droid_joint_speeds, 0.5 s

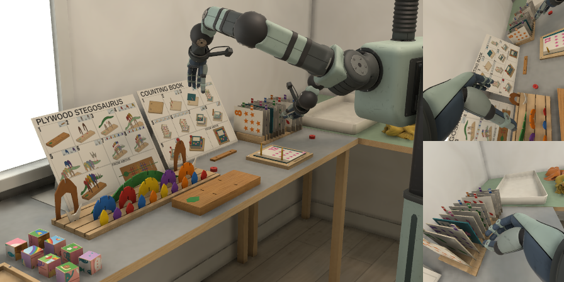R joints 74 21 87 76 52 67 47, 667 -139 125, 80 28 -54, 22 -96 -18, 7, tips 13 29 105, 20 48 105, 5 49 105, -8 34 55. L joints 148 61 36 92 50 -22 -79, 530 372 325, 0 0 -100, -91 41 1, 81, tips 13 10 103, 18 -89 104, 3 -89 105, -11 -90 102. Torso joints 749. Base. Camera -914 1408 694, 76 -57 -30, -60 -80 0

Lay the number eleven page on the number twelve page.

[0.12, -0.21, -0.34, -0.29, -0.27, 0.04, -0.19, 0.92, 0.000, 0.000, 0.000, 0.000, 0.000, 0.000, 0.000, 0.000, 0.000, 0.000, 0.000, 0.000, 0.00, 0.00, 0.00, 0.01, 0.00, 0.00, 0.00, 0.00, 0.000, 0.000, 0.000, 0.000, 0.000, 0.000, 0.000, 0.000, 0.000, 0.000, 0.000, 0.000, 0.000, 0.000, 0.000, 0.000]
